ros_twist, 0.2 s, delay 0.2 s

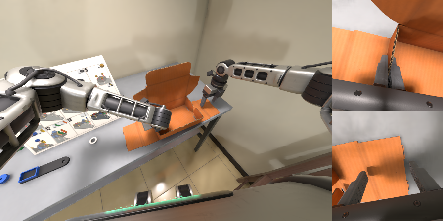R 507 -308 27, -2 7 -100, 30 -95 -7, 77. L 418 14 28, 51 17 -84, 31 -95 0, 2. Base. Head -8 52. Camera 113 -10 493, 62 -9 -78, -14 -99 0

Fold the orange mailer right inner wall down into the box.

right_twist: {linear: {x: -0.019, y: 0.003, z: -0.044}, angular: {x: 0.00, y: -0.01, z: -0.06}}
right_gripper: {position: 0.077}
left_twist: {linear: {x: 0.000, y: 0.000, z: 0.000}, angular: {x: 0.00, y: 0.00, z: 0.00}}
left_gripper: {position: 0.000}
cmd_vel: {linear: {x: 0.000, y: 0.000}, angular: {z: 0.00}}
head: {pan: 0.00, tilt: 0.00}
